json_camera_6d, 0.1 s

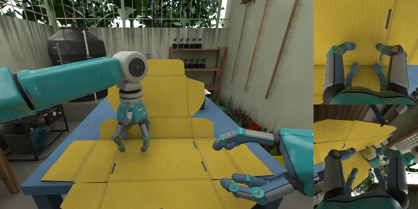R 127 101 244, -73 31 61, -54 -81 -23, 63, tips 0 -38 123, 38 0 123, 0 38 123, -39 0 123. L -67 109 408, -1 93 35, -67 26 -69, 64, tips 0 39 123, 39 0 123, 0 -39 123, -39 0 123. Base. Head 0 22. Camera 277, 0 -93 -38
{"right": {"position": [0.127, 0.101, 0.244], "rotation": [-0.425, 0.502, -0.753, -0.541, -0.808, -0.234], "gripper": 0.063, "thumb": [0.000, -0.038, 0.123], "index": [0.038, 0.000, 0.123], "middle": [0.000, 0.038, 0.123], "ring": [-0.039, 0.000, 0.123]}, "left": {"position": [-0.067, 0.109, 0.408], "rotation": [0.740, 0.244, -0.627, -0.673, 0.257, -0.694], "gripper": 0.064, "thumb": [0.000, 0.039, 0.123], "index": [0.039, 0.000, 0.123], "middle": [0.000, -0.039, 0.123], "ring": [-0.039, 0.000, 0.123]}, "base": [0.000, 0.000, 0.000], "head": [0.001, 0.385]}

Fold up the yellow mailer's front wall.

{"right": {"position": [0.092, 0.126, 0.218], "rotation": [-0.470, 0.472, -0.746, -0.520, -0.831, -0.198], "gripper": 0.064, "thumb": [0.000, -0.039, 0.123], "index": [0.039, 0.000, 0.123], "middle": [0.000, 0.038, 0.123], "ring": [-0.039, 0.000, 0.123]}, "left": {"position": [-0.067, 0.122, 0.413], "rotation": [0.740, 0.249, -0.625, -0.673, 0.261, -0.692], "gripper": 0.064, "thumb": [0.000, 0.040, 0.123], "index": [0.040, 0.000, 0.123], "middle": [0.000, -0.038, 0.123], "ring": [-0.039, 0.000, 0.123]}, "base": [0.000, 0.000, 0.000], "head": [-0.002, 0.386]}
